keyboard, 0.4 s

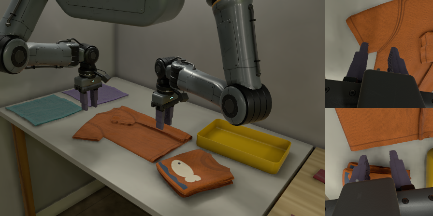R 36 490 979, 1 100 1, 63 -1 77, 36. L -259 491 1103, 1 100 1, 63 -1 77, 36. Base. Camera 612, 2 40 92, 100 -6 0

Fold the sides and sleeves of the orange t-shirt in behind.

R> a34 f45 s43 i2 l1 L> a36 f46 s38 i1 l1
